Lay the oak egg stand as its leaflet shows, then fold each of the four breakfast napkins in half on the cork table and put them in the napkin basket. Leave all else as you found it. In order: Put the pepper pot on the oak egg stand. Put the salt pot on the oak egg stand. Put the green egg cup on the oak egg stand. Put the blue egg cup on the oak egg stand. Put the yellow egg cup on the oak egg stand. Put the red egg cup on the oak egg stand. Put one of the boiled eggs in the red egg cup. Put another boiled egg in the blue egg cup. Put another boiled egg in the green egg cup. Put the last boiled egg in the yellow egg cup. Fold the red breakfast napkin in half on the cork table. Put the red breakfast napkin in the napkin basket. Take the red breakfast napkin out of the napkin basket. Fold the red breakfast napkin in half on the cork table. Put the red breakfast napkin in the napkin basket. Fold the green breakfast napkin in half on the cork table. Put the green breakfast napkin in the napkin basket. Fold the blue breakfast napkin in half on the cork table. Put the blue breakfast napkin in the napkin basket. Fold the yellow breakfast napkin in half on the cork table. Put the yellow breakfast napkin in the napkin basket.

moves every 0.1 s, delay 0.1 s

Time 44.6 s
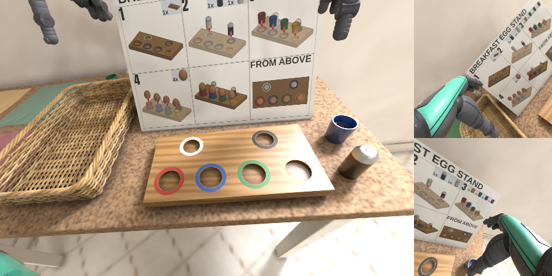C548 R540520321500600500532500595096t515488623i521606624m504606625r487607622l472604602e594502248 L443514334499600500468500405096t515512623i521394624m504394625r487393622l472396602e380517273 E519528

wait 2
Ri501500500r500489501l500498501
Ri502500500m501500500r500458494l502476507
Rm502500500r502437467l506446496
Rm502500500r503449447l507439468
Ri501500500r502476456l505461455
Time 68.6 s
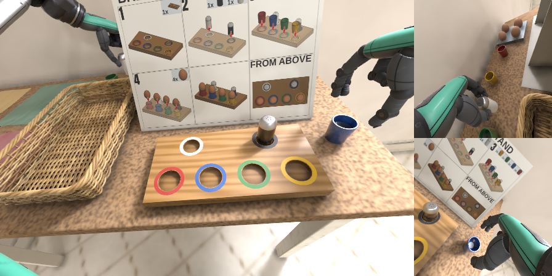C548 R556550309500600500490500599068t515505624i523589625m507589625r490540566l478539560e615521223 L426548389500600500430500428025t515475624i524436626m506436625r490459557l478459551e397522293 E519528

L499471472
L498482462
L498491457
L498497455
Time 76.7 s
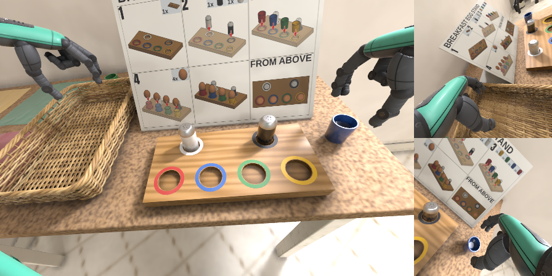C548 R556550309500600500490500599068t515505624i523589625m507589625r490540566l478539560e615520223 L420540338501600500422500437069t515496624i524411626m506412625r490459566l479461560e371531256 E519528

L489500544
L489500545
L489501545e518487533
L489500545e521486533
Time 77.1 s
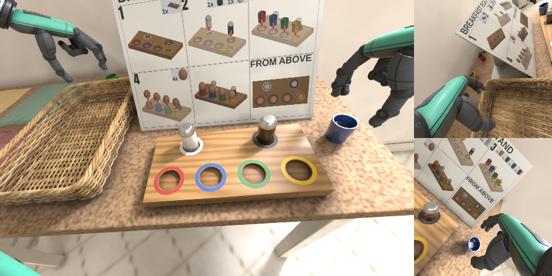C548 R556550309500600500490500599068t515505624i523589625m507589625r490540566l478539560e615520223 L415541357501600499422500438069t515496624i524411626m506412625r490459566l479461560e377526270 E519528

L489500544e525486534
L490501543e531487535
L491502539
L492504534
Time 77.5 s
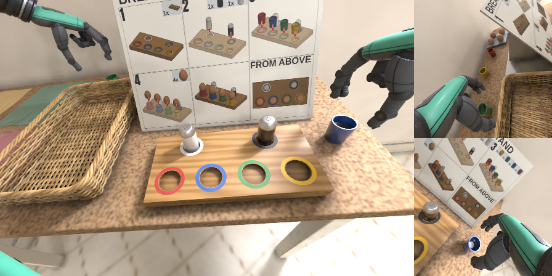C548 R556551309500600500490500599068t515505624i523589625m507589625r490540566l478539560e615520223 L410542376501600499422500438069t515496624i524411626m506412625r490459566l479461560e388521285 E519528

L494509527
L497518518
L498523510
L499520505
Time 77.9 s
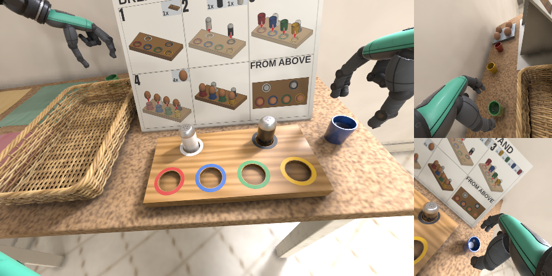C548 R556551309500600500490500599068t515505624i523589625m507589625r490540566l478539560e615520223 L408547388501600500422500438069t515496624i524411626m506412625r490459566l479461560e402518297 E519528

L500513502
L500506500
hold
hold
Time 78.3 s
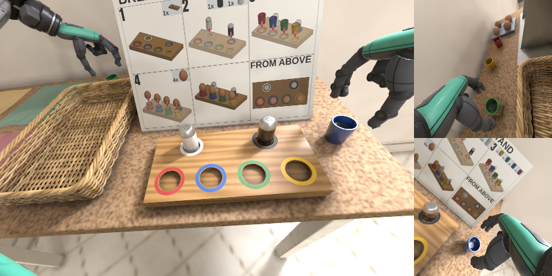C548 R556551309500600500490500599068t515505624i523589625m507589625r490540566l478539560e615520223 L407553389501600500422500438069t515496624i524411626m506412625r490459566l479461560e402521297 E519528

R500503500 L500502499
R500506501 L500505499
R500510502 L500508499
R501512502 L500510499
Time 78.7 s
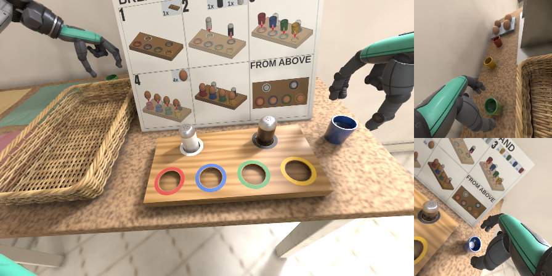C548 R556552310500600500490500599068t515505624i523589625m507589625r490540566l478539560e615521223 L408555389500600500422500438069t515496624i524411626m506412625r490459566l479461560e401522296 E519528

R501515501 L500512499
R500516500 L500513499
R500515500 L500512499
R500513500 L500511500
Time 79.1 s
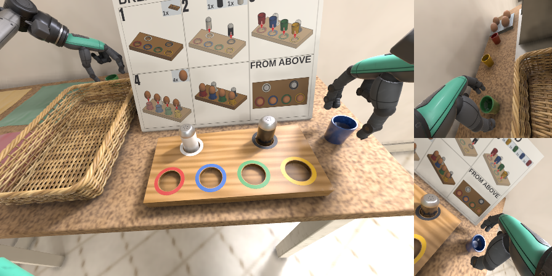C548 R556559310500600500490500599068t515505624i523589625m507589625r490540566l478539560e615523223 L407560388500600500422500438069t515496624i524411626m506412625r490459566l479461560e399525295 E519528

R500510500 L500508500
R500507500 L500505500
hold
L500500500500500501500
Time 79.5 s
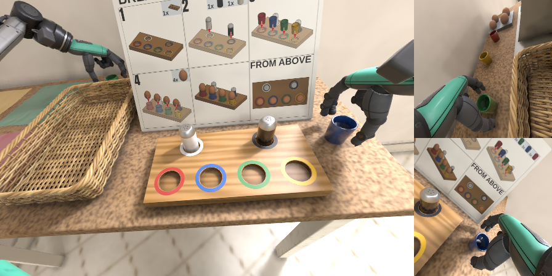C548 R556563310500600500490500599068t515505624i523589625m507589625r490540566l478539560e616525223 L407563388501600500422500438069t515496624i524411626m506412625r490459566l479461560e398526294 E519528

hold
hold
Rt500504500i500498500m500497500 Lt500497500i500501500m500503500
Rt500506500i500495500m500495500 Lt500495500i500503500m500505500
Rt500506500 Lt500495500m500505500
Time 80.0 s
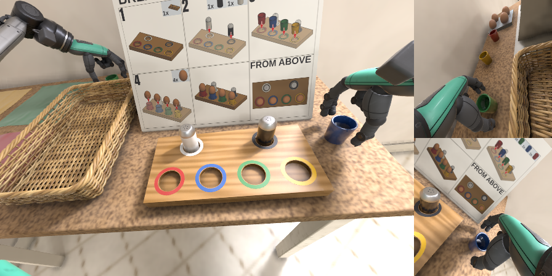C548 R556563310500600500490500599068t515506624i523588625m507588625r490540566l478539560e616525223 L407564389500600500422500438068t515495624i524411626m506412625r490459566l479461560e398526294 E519528

Rt500505500i500495500m500495500 Lt500495500i500503500m500505500
Rt499504500i500495500m500495500 Lt500496500i500503500m500505500
Rt499504500i500495500m500495500 Lt500496500i500503500m500505500
Rt500504500i500495500m500495500 Lt500496500i500503500m500505500
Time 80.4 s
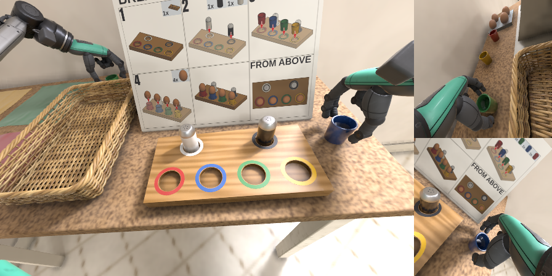C548 R556563310500600500490500599056t516512624i523583625m507583625r490540566l478539560e616525223 L407563389500600500422500438058t515490624i524414626m506418625r490459566l479461560e398526294 E519528

Rt500504500i500495500m500495500 Lt500496500i500504500m500505500
Rt500504500i500495500m500495500 Lt500496500i500504500m500505500
Rt500504500i500495500m500495500 Lt500496500i500504500m500505500
Rt500504500i500495500m500495500 Lt500496500i500505500m500505500
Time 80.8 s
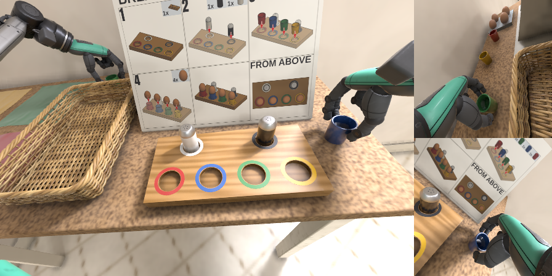C548 R556563310500600500490500599043t515517624i523576626m507575625r490540566l478539560e616525223 L407563389500600500422500438047t515485624i524419626m506425625r490459566l479461560e398526294 E519528

Rt500504500i500495500m500495500 Lt500496500i500506500m500505500
Rt500499500i500495500m499500500 Lt500496500i500506500m500500499
Rt500501500i500499500m500499500 Lt500501500i500506500
Rt500506499i500498499m500497499r500500499 Li500507500m500499500
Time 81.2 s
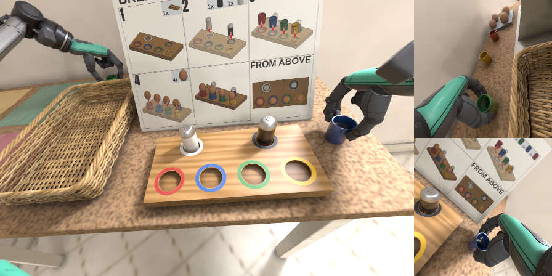C548 R556563310500600500490500599038t515518625i524571626m506572626r490540566l478539560e616525223 L407563389500600500422500438039t515481625i524426626m506428626r490459566l479461560e398526294 E519528

Rt501512498i500497499m500495498r500500497l501500497 Lt500499499i500502499
Rt501509499m500496499 Lt500492499i499503499m500503500r500500499l500500499
Rt501509499m500496499r500500497 Lt501486498i499504499m500505499r500500497l500500497
Ri499496499r500500497l501500498 Lt501485498i499506499m500506498l501500497
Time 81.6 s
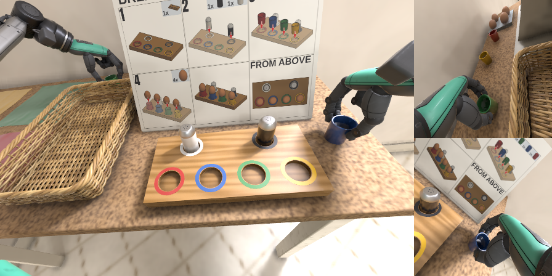C548 R556563310500600500490500599037t515519624i524570625m506572625r490540564l479539558e616525223 L407563389500600500422500438039t515483624i524429626m506427626r490459566l479461560e398526294 E519528

Rm500495499l501500498 Li499507499r500500497
Rr500500497l500500498 Li499509498m500507498r500500497l501499497
Rr500500497l500500498 Lt501491499i499507499m500504499
Lr500500497l500500498
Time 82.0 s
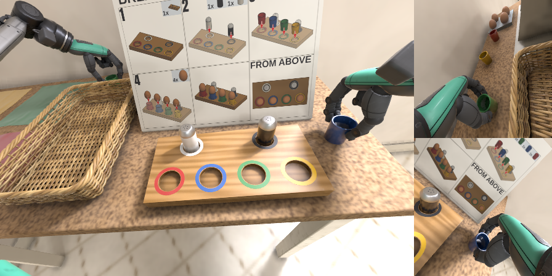C548 R556563310500600500490500599036t515519624i523570625m506571625r490540561l479539555e616525223 L407564389500600500422500438036t515480624i524428626m506429625r490460562l479461556e398526294 E519528

Rr500501498l500501498 L500498499r500500497l500500498
L500492499i500506499l500500498
L500483499r500499497l500499498
Rr500501499l500501499 L500473500
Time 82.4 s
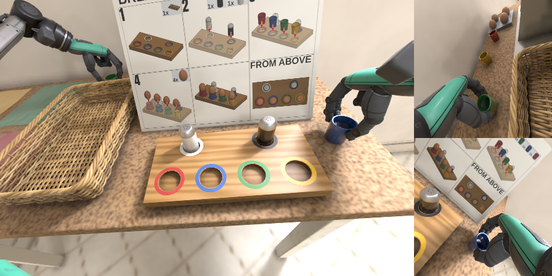C548 R556563310500600500490500599036t515519624i523570625m506571625r490541558l479540553e616525223 L407562388500600500422500438036t515480625i524429626m506429625r490460559l479460553e398526294 E519528

L500465499t501489498m500504499l500499499
L502459494t501488498i499507499m500505499r499499499l500499499
Rr499501499l500501499 L503458488t501486497i499507498e495481493
L505468479i499508498m500506498r499499499l500499499
